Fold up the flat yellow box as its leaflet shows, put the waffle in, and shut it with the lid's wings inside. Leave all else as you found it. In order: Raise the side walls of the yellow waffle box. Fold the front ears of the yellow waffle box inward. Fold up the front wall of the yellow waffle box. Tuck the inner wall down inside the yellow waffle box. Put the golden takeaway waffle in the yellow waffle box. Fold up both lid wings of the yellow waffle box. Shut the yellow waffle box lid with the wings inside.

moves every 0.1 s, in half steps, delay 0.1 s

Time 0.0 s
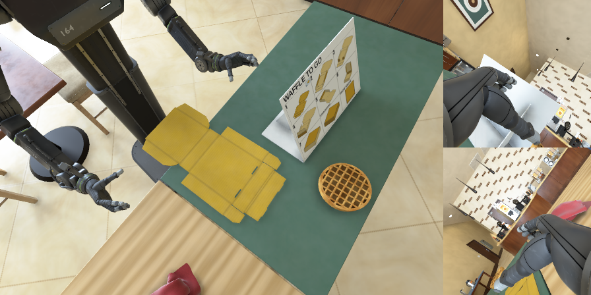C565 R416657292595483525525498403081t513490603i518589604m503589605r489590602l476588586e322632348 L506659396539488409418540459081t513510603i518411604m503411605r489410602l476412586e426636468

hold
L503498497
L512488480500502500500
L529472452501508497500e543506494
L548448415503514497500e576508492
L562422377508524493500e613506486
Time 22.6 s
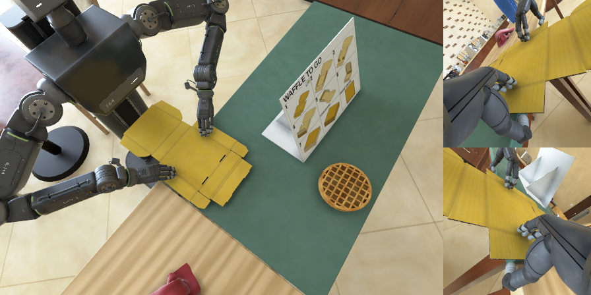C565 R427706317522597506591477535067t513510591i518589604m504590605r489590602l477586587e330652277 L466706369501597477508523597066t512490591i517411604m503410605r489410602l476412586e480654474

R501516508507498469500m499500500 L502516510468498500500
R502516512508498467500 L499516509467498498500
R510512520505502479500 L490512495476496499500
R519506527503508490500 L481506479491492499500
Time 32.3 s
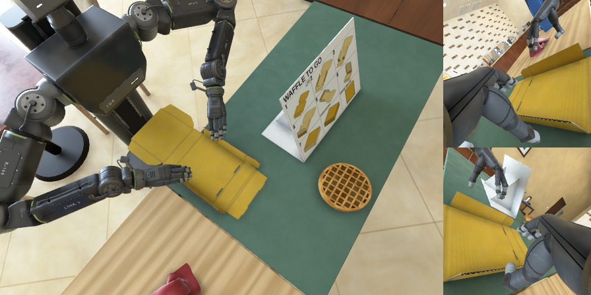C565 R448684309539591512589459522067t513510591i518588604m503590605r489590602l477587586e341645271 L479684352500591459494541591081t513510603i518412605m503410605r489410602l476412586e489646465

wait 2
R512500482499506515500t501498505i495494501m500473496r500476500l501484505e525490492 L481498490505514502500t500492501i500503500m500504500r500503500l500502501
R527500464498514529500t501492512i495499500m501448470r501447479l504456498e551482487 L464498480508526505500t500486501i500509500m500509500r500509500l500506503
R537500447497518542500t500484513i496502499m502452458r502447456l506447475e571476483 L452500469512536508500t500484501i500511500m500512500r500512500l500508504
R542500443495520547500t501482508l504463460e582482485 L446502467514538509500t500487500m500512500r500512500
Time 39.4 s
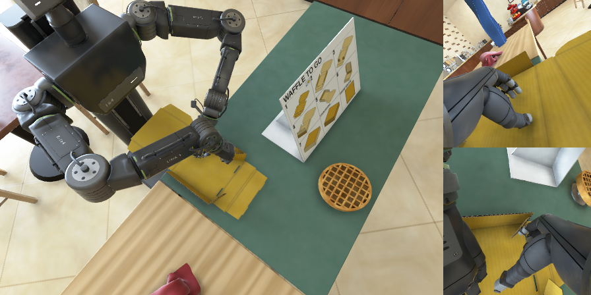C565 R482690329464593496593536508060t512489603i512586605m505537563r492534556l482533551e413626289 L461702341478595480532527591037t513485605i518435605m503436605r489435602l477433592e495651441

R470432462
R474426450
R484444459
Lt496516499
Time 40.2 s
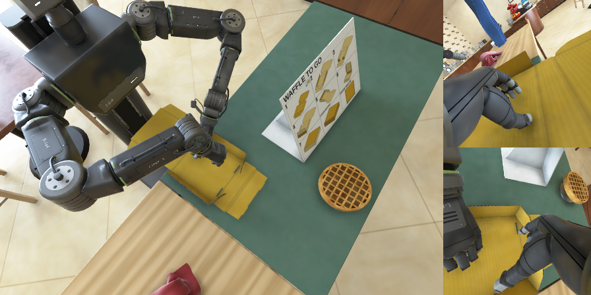C565 R477678322464593497593536508060t512489603i513587605m505537563r492534556l482533551e406621284 L461702341478595480532527591037t513486604i518435605m503436605r489435602l477433592e495651441

R524494478502512493500e501498502 L499494503
R545492457503522486500 L495480504498502501500t496515499
R561496436505530479500 L473480513497506499500
R563502426506536476500 L446484521497510497500t499505499
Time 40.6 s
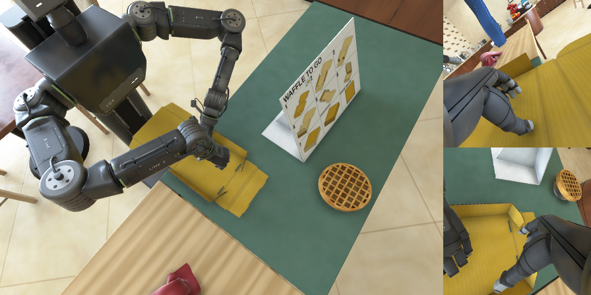C565 R482678318468595500595532502060t512489603i513587605m505537563r492534556l482533551e406621284 L461700341477595480532527591049t510497604i518435605m503436605r489435602l477433592e496651441

R561510420505538474500e501520497 L425492527497514497500t502491501
R561516418505538474500e502524499 L415498531499516496500t503487501
R561524418504538473500e507528502 L414502532499516496500t503488501
R559532419505538474500e510532505 L412504532499516496500t502493500
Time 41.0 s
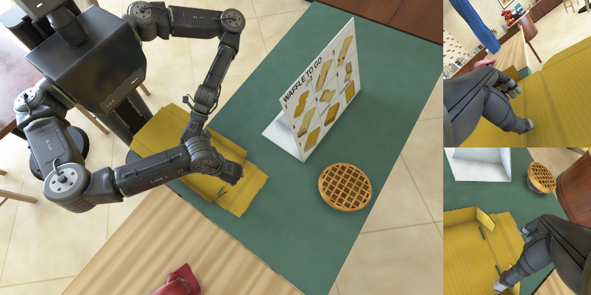C565 R492679307481598509597520484060t512489603i513587605m505537563r492534556l482533551e406624284 L450699345478595480539527588043t511491604i518435605m503436605r489435602l477433592e495651442

R555540421505538474500 L412504532497516497500
R551546422505538474500 L411502530497518497500
R546556431504538473500 L414502532498518494500
R539562440503536475500 L417504530499516496500
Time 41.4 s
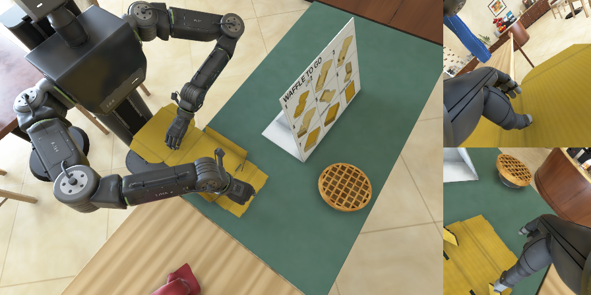C565 R503687293498599515592507462060t512489603i513587605m505537563r492534556l482533551e408631285 L435700351478596481549528583038t512486604i518435605m503436605r489435602l477433592e494656441

R525550460501526480500 L440510521499512496500
R513530478 L464516512
L485522506
L494524502
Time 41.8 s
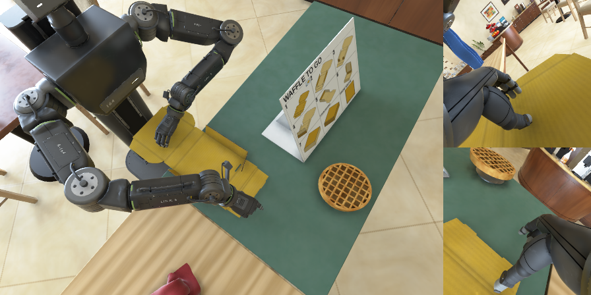C565 R507693288507599515588501453060t512489603i513587605m505537563r492534556l482533551e408635285 L428702353479596481553527580038t512486604i518435605m503436605r489435602l477433592e493660440

L496524501
L498524501
hold
hold
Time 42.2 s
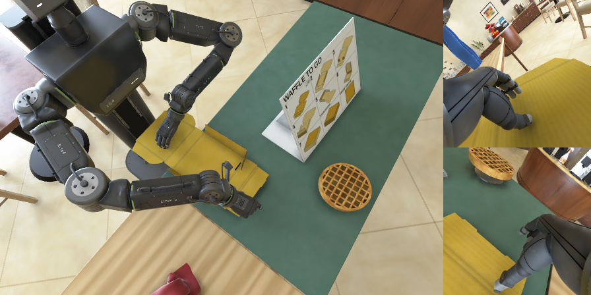C565 R507693288508599515588500452060t512489603i513587605m505537563r492534556l482533551e408635285 L427705353479596481553527580038t512486604i518435605m503436605r489435602l477433592e492662440

L498502501
hold
hold
Rt504503501i500504498
Rt527518502i502509496m500501513r500499505l501499500
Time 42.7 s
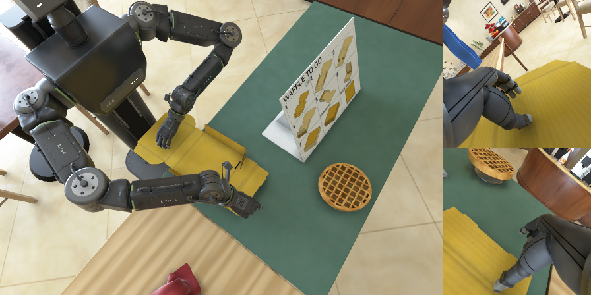C565 R507693288508599515588500452060t512489603i513587605m505537563r492534556l482533551e408636285 L427706353479596481553527580038t513486604i518435605m503436605r489435602l477433592e492662440

Rt547544492i505523488m498522537r499506526l500500513 L498500501
Rt547567475i507528482m498566538r496539544l493520534
Rt518577461i507525482m499584515r494583525l484554531
Rt490561465m501573487r496578505l484568508
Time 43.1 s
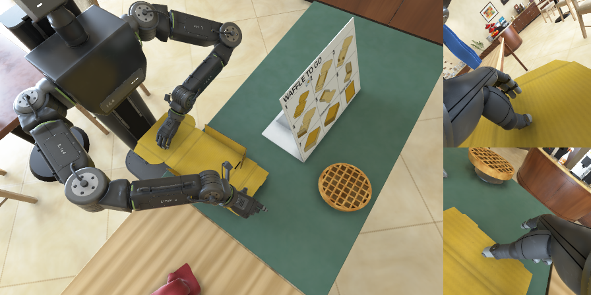C565 R507693288508599515588500452040t565538591i518609593m502573606r492550593l481539575e408636285 L427706353479596481553527580038t513486604i518435605m503436605r489435602l477433592e492662440

Rr495550486l487550492
Rt489512493i501500499l496518491
Rt495503499i499486509m500494504r500500499l498503497
Rt501498502i498466511m500472514r501484508l501493504
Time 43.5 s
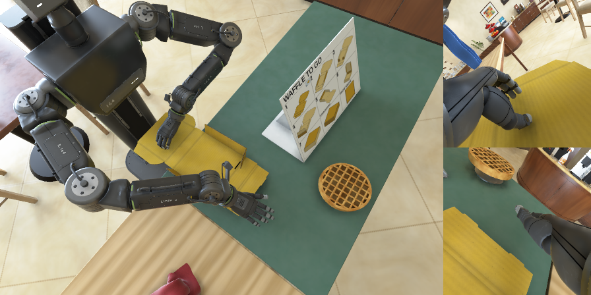C565 R507693288508599515588500452025t550585564i522617586m504628587r486616587l465598577e408636285 L427706353479596481553527580038t513486604i518435605m503436605r489435602l477433592e492662440

Ri498458504m500453510r502464508l505479507
Rt502497502i499466496m500456501r502457500l507467503
Rt504497502m500472495r502466494l507469496
Rt503497501i500494497r501483493l504480493
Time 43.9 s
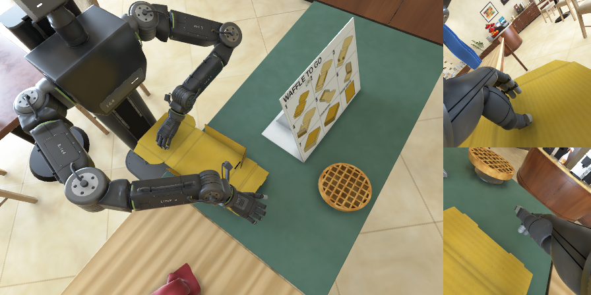C565 R507693288508599515588500452000t551583566i520572591m504579597r488576594l471571583e408636285 L427706353479596481553527580038t513486604i518435605m503436605r489435602l477433592e492662440

Ri500497498m500494497
hold
R499510503
R502530506500502500500 Lt500500501
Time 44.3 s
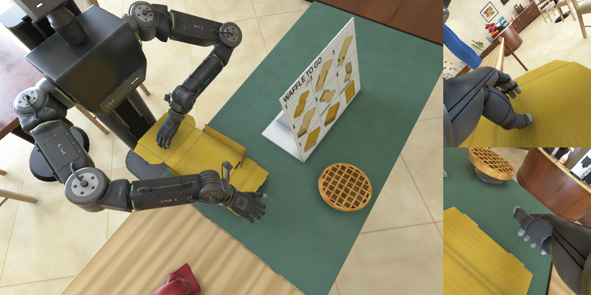C565 R507693288508599515588500452000t554580567i520568589m504571593r489566589l474558577e408636285 L427706353479596481553527580038t513486604i518435605m503436605r489435602l477433592e492662440

R504552509
R506564510
R496556517e509526512
R480536525e497510497
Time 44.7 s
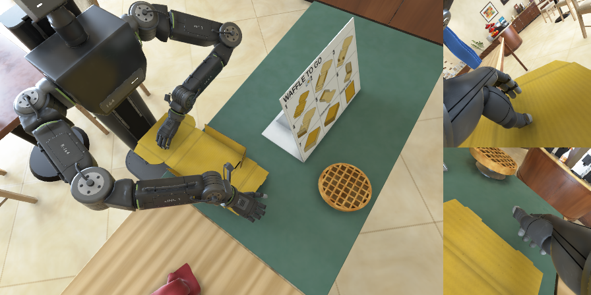C565 R508700289508599515587500452000t554580567i520568588m504571593r489566589l473558577e410639287 L427706353479596481553527580038t513486605i518435605m503436605r489435602l477433592e492662440

R461516532
R452502536 Lt500501499
R457498532 L499496503
R472498522 L500488506
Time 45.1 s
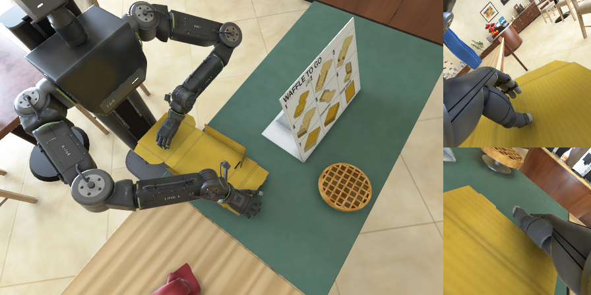C565 R503704294509599515587500451000t554580567i520568588m504571593r489566589l473558577e406640284 L427706353479596481553527580038t513486605i518435605m503436605r489435602l477433592e492662440

R485498512 L503480507
L505476509
R496498501 L506474510
L504474511500502500500
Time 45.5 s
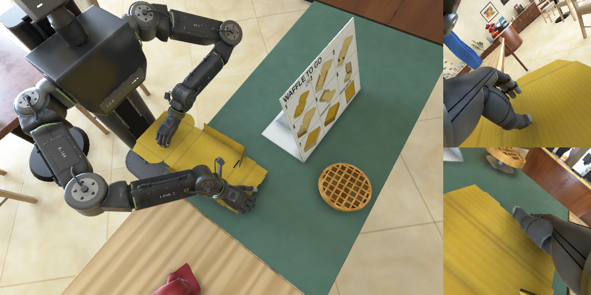C565 R500704295508599515587500451000t554580567i520568588m504571593r489566589l473558577e405640283 L428704354479596481553527580038t513486604i518435605m503436605r489435602l477433592e492661441

L522478502501494502500
L554486483503480501500
L585492469505466502500
L604496457505456502500e504482516
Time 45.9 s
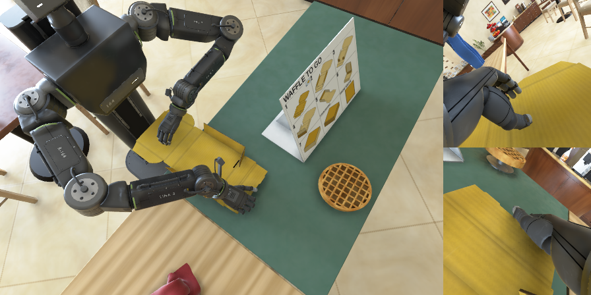C565 R500704295508599515587500451000t554580567i520568588m504571593r489566589l473558577e405639283 L433700354479596481549527583038t513487604i518435605m503436605r489435602l477433592e493657444

L609498455506454504500
L613498454505452502500
L611498455505452502500t500499500
L611498455507452502500
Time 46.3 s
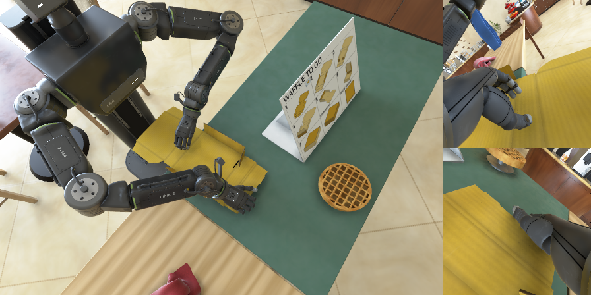C565 R500704295508599515587500451000t554580567i520568588m504571593r489566589l473558577e405640283 L448700348481596480529525592038t513487604i518435605m503436605r489435602l477433592e494655446

L611498455505452502500
L613498454507452502500
L594504461505458502500
L561520474
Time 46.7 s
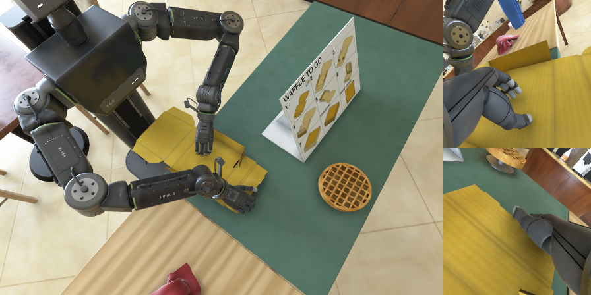C565 R500704295508599515587500451000t554580567i520568588m504571593r489566589l473558577e405639283 L467700341485597479504522597038t513486604i518435605m503436605r489435602l477433592e494655444

L527526487
L507522497t499500500
L500514500499498498500
Lt497500500
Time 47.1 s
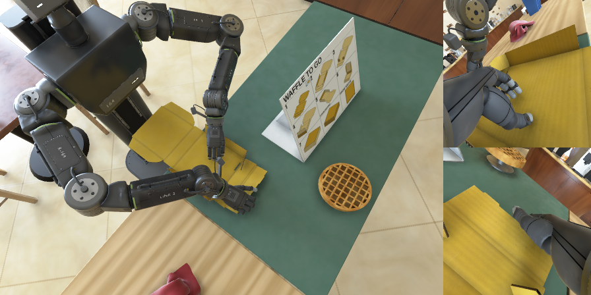C565 R500704295508599515587500451000t554580567i520568588m504571593r489566589l473558577e405640283 L474702337487597479493520598037t515485604i518435605m503435605r489435602l477433592e493657442

Rl500499499
hold
R498496501 Lt496501501
R493486505498502494500 Lt495501501
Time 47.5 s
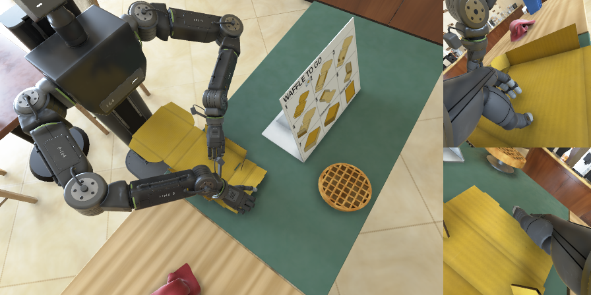C565 R500704296508598515587500451000t554580567i520568588m504571593r489566589l473558577e405640283 L474702337487597479492520598037t515485604i518435605m503435605r489435602l477433592e493657442

R487472510494502490500
R479462517493504488500 Lt495502500
R472456522493502488500 Lt494502500
R463458527493498488500e467480476
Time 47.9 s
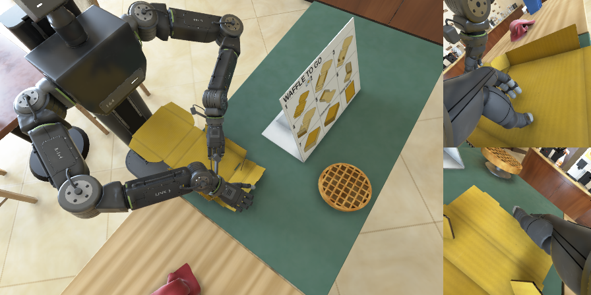C565 R499700297513598512587495451000t554580567i520568588m504571593r489566589l473558577e403639282 L474702337487597479492520598037t515485605i518435605m503435605r489435602l477433592e494657442

R456460530494496490500e463480476 Lt494502500e499500498
R451468534495496491500e463486478 Lt493502500
R450474537497498493500e467488481
R455486533l500498499e473496485
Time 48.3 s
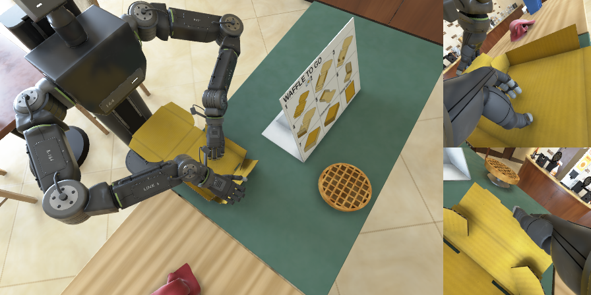C565 R492694301519598509587488452000t554580567i520568588m504571593r489566589l473559577e397636278 L474702337487597479492520598037t514485604i518435605m503435605r489435602l477433592e494657442

R463496527t500501500 Lt493502500
R468506523l500497499
R473510519
R480510514t499499502 Lt493503500
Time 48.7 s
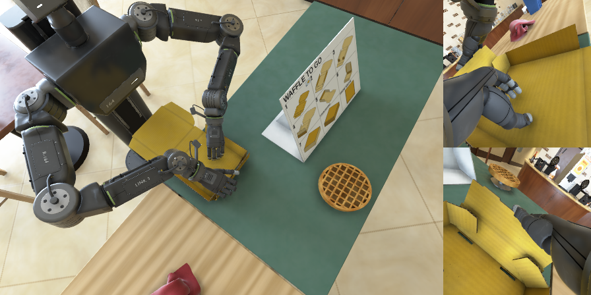C565 R486693306521597509587485453000t555581566i520568588m504571593r489566589l473559576e393635276 L474702337487597479492520598037t513485604i518435605m503435605r489435602l477433592e494657442

Rl501497500
Rt499498503 Lt492503500
hold
Rt498499503l500497500
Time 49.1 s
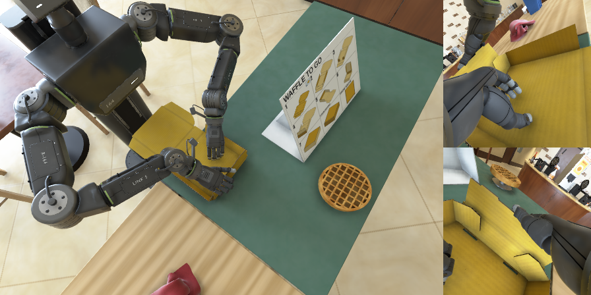C565 R484693307522597509587485453000t555581566i520568588m504571593r489566589l474558576e392636275 L474702337487597479492520598037t513485605i518435605m503435605r489435602l477433592e494657442

hold
Rt500500499i498493504m500496504r501493504l501509500
Rm500503504r501498504l502510502
Ri499493504m500511503r501506503l502512501
Rt500499502i501512502m500517501r499516502l500512500 Lt492504500
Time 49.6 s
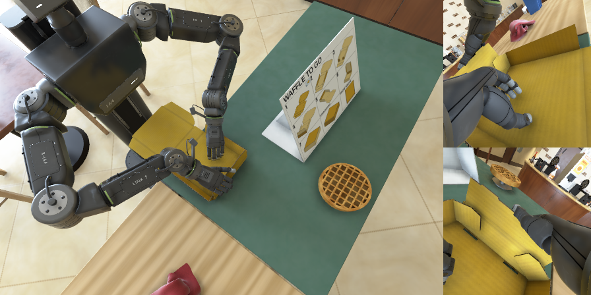C565 R484693307521597509587485453000t555581564i518565592m504569596r490562592l475564577e392636275 L474702337487597479492520598037t513485605i518435605m503435605r489435602l477433592e494657442

Rt500499502i502515501m500517500r499516501l499513499
Ri502516501m500517498r498516500l499513498
Ri502516499m500514498r498516498l498512496
Ri501516497m500511499r499514498l497507499
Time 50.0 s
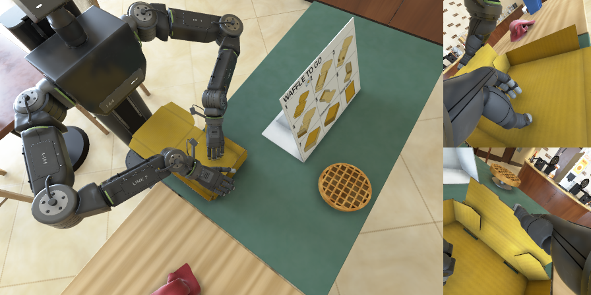C565 R484693307521597509587486452000t555582564i520578594m504590597r489580594l475579577e392636275 L474702337487597479492520598038t513486605i518435605m503435605r489435602l477433592e494657442

Ri501516496m500507500r499511499l497505500
Ri500512497m500506500r500508499l498503501
Ri500508499m500506500r500506500l499504500 Lt492504499
Ri500506499m500506500r500506499l499504500
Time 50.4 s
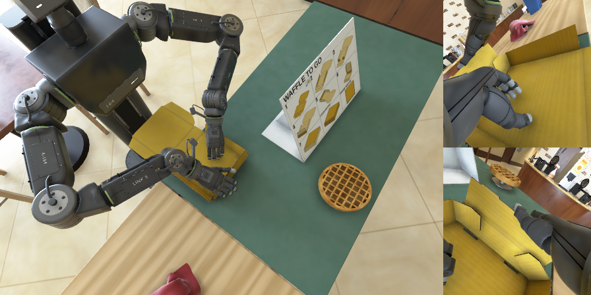C565 R484693307521597509587486452006t555582563i521598591m504602596r487597592l472588575e392636275 L474702337487597479492520598037t513486605i518435605m503435605r489435602l477433592e494657442

Ri500505499m500506499r499506499l500504500
Ri500505499m500506499r499506499l500504499
R498508501i500505499m500506499r499505499l500505499
R491512510494502496500i500505499m500506499r500505499l499505498
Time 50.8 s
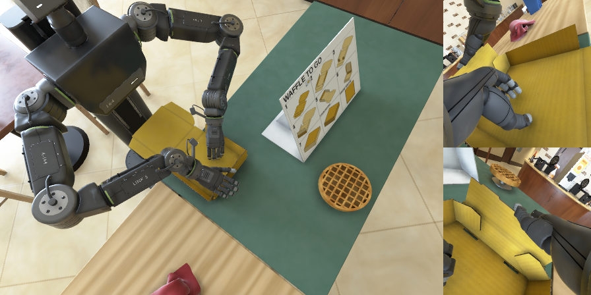C565 R484693307521597509587486452013t555582563i521605590m504610595r486604591l471593575e392636275 L474702337487597479492520598038t513486604i518435605m503435605r489435602l477433592e494657442

R481518518492504490500i501505498m500506498r500505499l499504498
R474522527489506483500i501505498m500506497r500505498l499505497
R470526529488506479500i501505498m500506497r500505498 Lt491504500
R474536527484508474500i500504498m500505497r499505497l499504498
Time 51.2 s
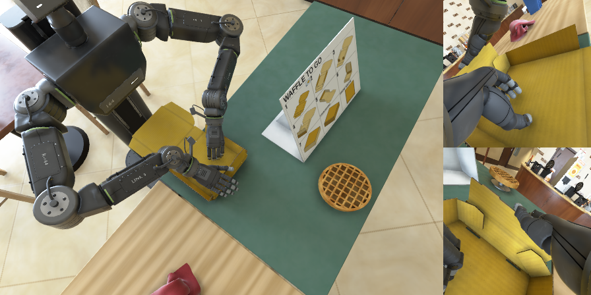C565 R482694310528596505584478451019t555583562i522611588m504618593r486610589l470600572e390640275 L474702337487597479492520598038t513486604i518435605m503435605r489435602l477433592e494657442

R479544523481508469500i500505497m500505497r499505497l500503498 L503510501
R488548518478508466500i500505496m500505497r499505497e498568516
R494550513479508463500i500505496m500504497r500504497l500502498e502568521
R499546509481506469500i500504497m500504497r500504497l499502498
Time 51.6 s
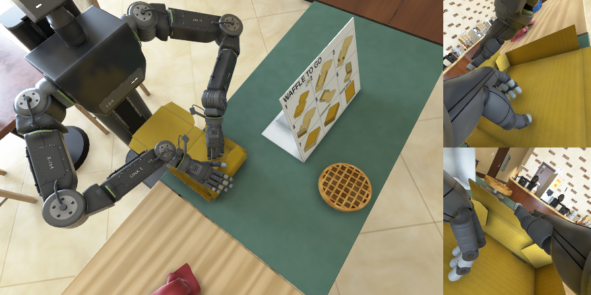C565 R479698312543590496578461451026t555582563i522617585m504624589r485616586l470603570e389648276 L474702337487597479492520598038t512486604i518435605m503435605r489435602l477433592e494657442

R500544506486506475500m500503497r500504497 Lt493504500
R501538504489504483500l499500500
R503534501491504488500l500498503
R503526501495502493500l500496505 Lt494505500
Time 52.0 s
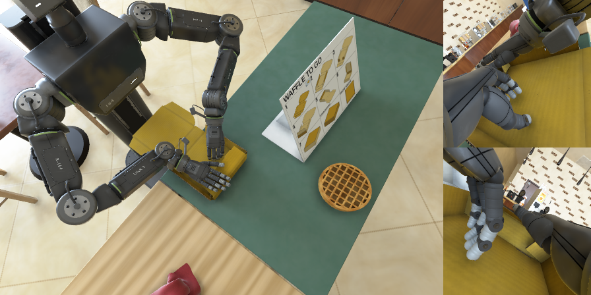C565 R479704313557581487568444453031t555581565i522621581m504628586r485622582l469605567e389657279 L474702337487597479492520598038t511486604i518435605m503435605r489435602l477433592e494656442

Lt495505500
hold
R504512499i500500499l501500499
Lt496505500
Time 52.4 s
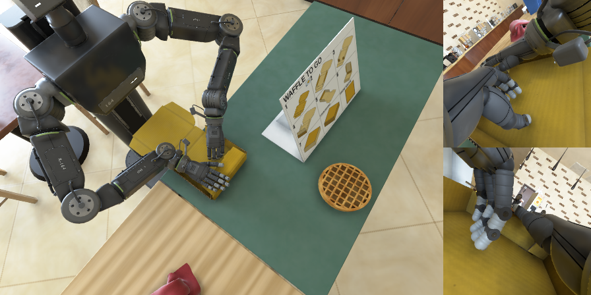C565 R479705313559579485566442453031t556581565i522621581m504629586r485622582l469603570e389658279 L474702337487597479492520598037t511486604i518435605m503435605r489435602l477433592e494656442

Rl501500499
Ri501502497 L501496504502494499500
Ri501503496l501499501 L502468506506484498500t497505500
Rl500498502 L503440507509474496500
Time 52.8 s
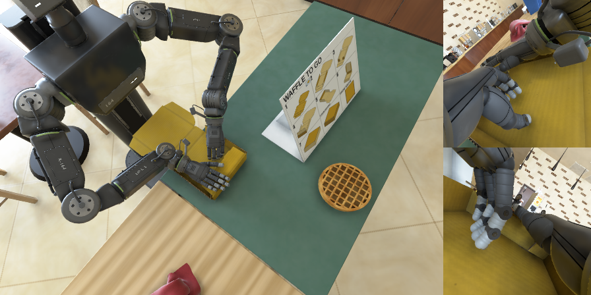C565 R479706313559579485566442453030t556581565i522619583m504629586r485622582l470604568e389659279 L474702338488597480491519598039t509487604i518435605m503435605r489435602l477433592e494657442

L505416507511468496500t502500500
Rl498498503 L511414502513464495500t504497500
Rl498497505 L522426491516462498500t504496500
Rl497496506 L537444479517460500500
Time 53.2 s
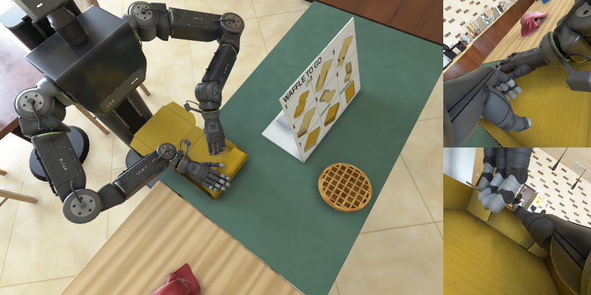C565 R480706313559579485566442453031t556581565i523620582m504629586r485622582l470604568e389659279 L476692339492598483477515596041t510489605i518435605m503435605r489435602l477433592e495654441

Rl498496506 L548464468518460502500
Rl498495507 L555480464518460502500e511474434
Rl499494506 L558492460520460503500e510466432
L561500459520460501500e509456430
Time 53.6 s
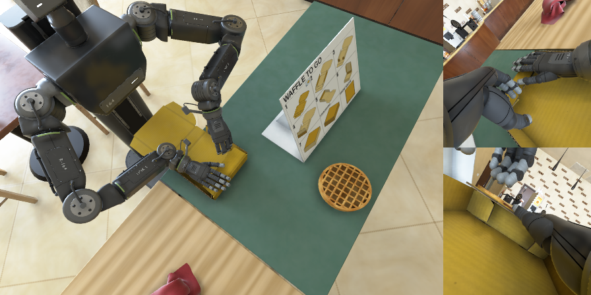C565 R480706313559579484567442453031t555581565i523620582m504629586r485622582l469604570e389658279 L483685335494599491456505590038t512486604i518435605m503435605r489435602l477433592e497650432

L563506458520460501500e506452427
L561512459520460501500e502454428
L559518460520458501500e497460426
L550518468515466501500e495466438
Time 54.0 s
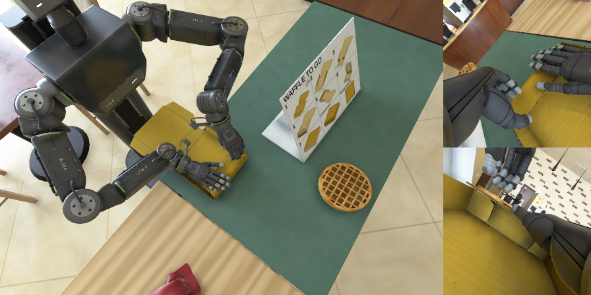C565 R480706313559579484567441454031t555581565i523620582m504629586r485622582l469603570e389658279 L492685329493600501438495578038t512486604i518435605m503435605r489435602l477433592e498643421

L531512479511478500500
hold
L504502499502496499500
hold
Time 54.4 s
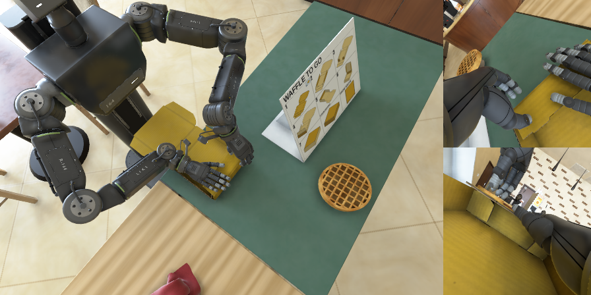C565 R480706313559579484567441454031t555581565i523620582m504629586r485622582l469603570e389658279 L499688325492599508427489567038t512486604i518435605m503435605r489435602l477433592e497639413

L500500500
L500502500
R498508501 L496514501e501496502
R496508501 L494530502e501494502
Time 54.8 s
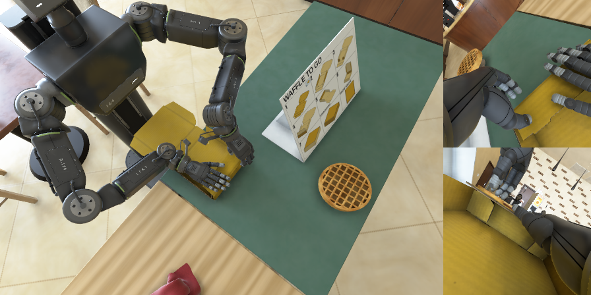C565 R480706313559579484567441454031t555581565i523621582m504629586r485622582l469603570e389658279 L499688325492599507426489567038t512486604i518435605m503435605r489435602l477433592e497639412

L493536505e500498500
R496506501 L495536504e499504498
R495490498504494505500 L497532503
R490470495507488512500l502500498 L497534503
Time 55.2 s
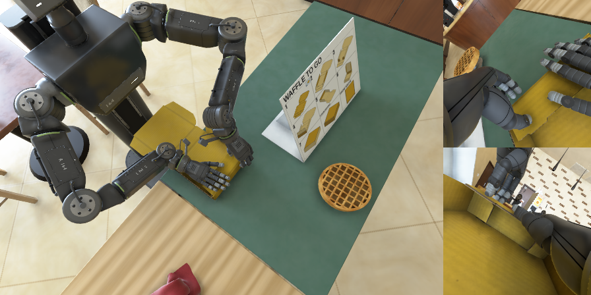C565 R479705314559580485567442454032t555580566i523621581m504629586r485622582l468603571e389658279 L498692325492599507426489567038t512486604i518435605m503435605r489435602l477433592e497638412

R478448481510486520500l503502495e467436464 L497536503
R464434467513490523500l503503494e451420457 L497536503499500498500
R453436456513494523500l499502499 L498526505t502500501
R448444454511496522500i500501499l497497505 L498516505e501494504
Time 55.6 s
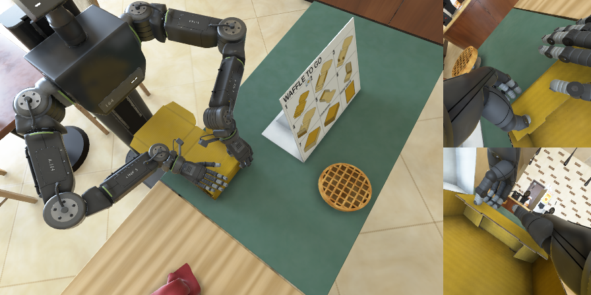C565 R474697310550586493576452455032t555580566i523621581m504629586r485622582l471604567e382648273 L498692325491599508427488567038t511486603i518435605m503435605r489435602l477433592e497638412

R447452452510496520500l497496506 L498508505t504500502e502486499
R448458454509496518500l497498504 L500502504e502478499
R459468467 L500500504e501490504
Ri500499500 Lt504501501e501494502
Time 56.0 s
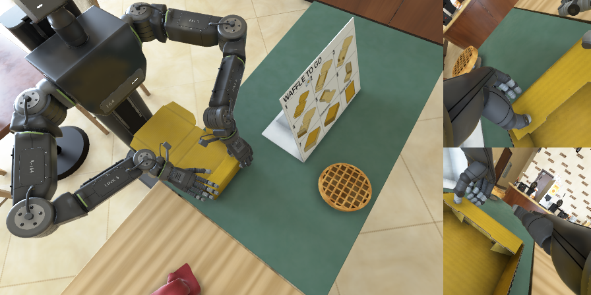C565 R466690303542591498581462455032t555580566i523622580m504629586r485622582l467602572e371639269 L498692325491599508426488567037t512485605i518435605m503435605r489435602l477433592e498635412

Rl500501499 Lt503501501
Ri500499501l500501499
L498510501t503502501
L498518501
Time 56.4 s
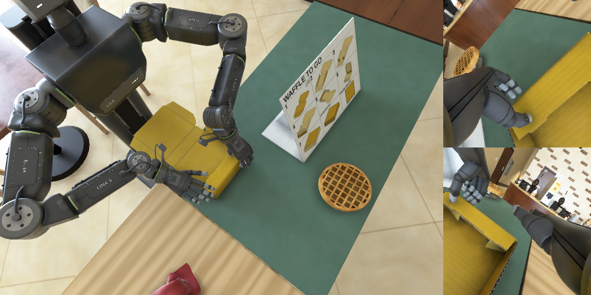C565 R464689302541591499581463455032t555580566i523621581m504629586r485622582l467603571e369638268 L498692325492599507426489567037t513485605i518435605m503435605r489435602l477433592e498635412

L498524501499500498500t503502500
L497530503497500497500
L495534504495500493500
L494538507493500492500t504501500
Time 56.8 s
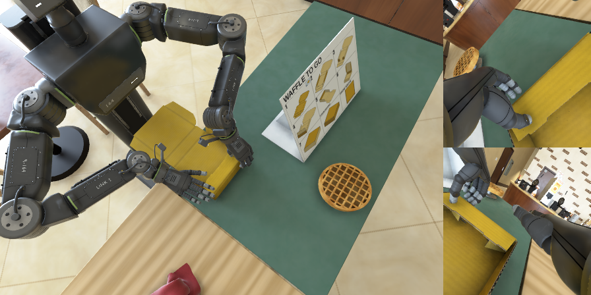C565 R464689302541591499581463455031t555580566i523620582m504629586r485622582l467603571e369637268 L498692325492599506426490567038t512486605i518435605m503435605r489435602l477433592e498635412

L494538507
hold
L504502499501500502500t505503501i500499500m500499500r500499500l500499500
hold
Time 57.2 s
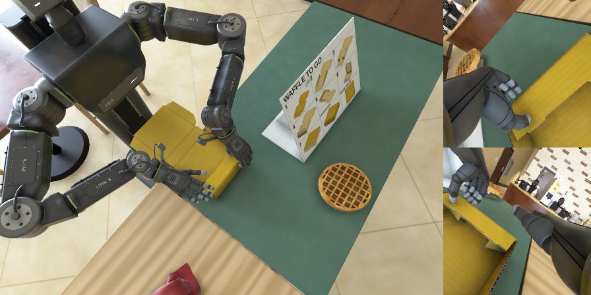C565 R464689302541591499581463455031t555580566i523620582m504629586r485622582l467603571e369638269 L498692325494600504426492567037t511485603i518435605m503435605r489435602l477433592e498636413

Lt505504502
hold
Lt505500501
L496500501
